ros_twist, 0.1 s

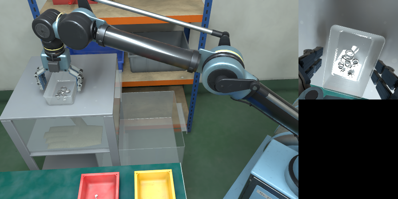R 723 -866 907, 5 -8 -100, -70 71 -9, 120. Camera 1043 -136 1513, -54 -49 -68, -67 75 -1

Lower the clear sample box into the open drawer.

twist: {linear: {x: 0.000, y: 0.000, z: 0.000}, angular: {x: 0.00, y: 0.00, z: 0.00}}
gripper: {position: 0.090}
